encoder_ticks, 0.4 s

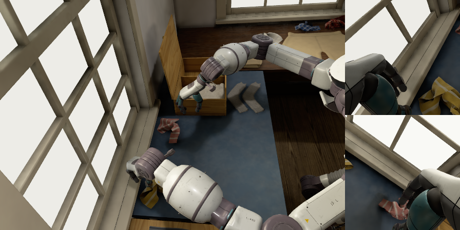R joints 123 49 -76 108 63 -82 56, 794 -169 215, -1 0 -100, 100 5 -1, 44, tips 21 26 153, 30 90 154, 6 90 154. L joints 121 42 -73 72 86 -66 -5, 954 250 198, 1 0 -100, -83 55 0, 31, tips 21 -32 153, 30 -84 154, 6 -84 155. Torso joints 313. Base. Camera 633 882 1156, 18 -72 -67, -98 -14 -11
3450,2604,1185,3279,2769,1114,2681,44,21,26,153,30,90,154,6,90,154,3426,2525,1216,2864,3023,1300,1988,31,21,-32,153,30,-84,154,6,-84,155,313,0,0,2048

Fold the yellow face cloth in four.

3450,2604,1185,3279,2769,1114,2681,44,22,25,153,30,91,154,6,90,154,3385,2497,1257,2783,3128,1271,1732,31,21,-32,153,30,-83,154,6,-83,155,313,0,0,2048
